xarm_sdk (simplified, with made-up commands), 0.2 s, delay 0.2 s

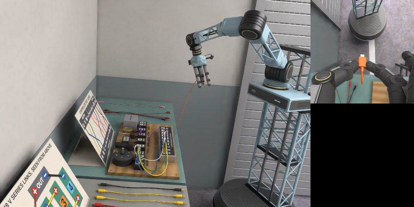R 445 -260 1140, -28 11 -95, 38 93 0, 11, tips 0 -18 175, 30 95 176, 0 16 177, -30 94 176. Base. Camera 1511 1387 1612, -39 -86 -32, -92 38 8
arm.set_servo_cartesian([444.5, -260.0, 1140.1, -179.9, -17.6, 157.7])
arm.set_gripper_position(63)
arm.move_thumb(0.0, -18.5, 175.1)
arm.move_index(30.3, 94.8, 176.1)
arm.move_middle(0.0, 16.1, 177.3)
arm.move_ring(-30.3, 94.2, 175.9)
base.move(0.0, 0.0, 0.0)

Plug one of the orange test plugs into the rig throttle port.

arm.set_servo_cartesian([445.7, -256.8, 1134.0, -180.5, -17.4, 157.9])
arm.set_gripper_position(3)
arm.move_thumb(0.0, 4.0, 164.4)
arm.move_index(30.3, 95.3, 175.8)
arm.move_middle(0.0, -17.1, 159.4)
base.move(0.1, 0.0, 0.0)
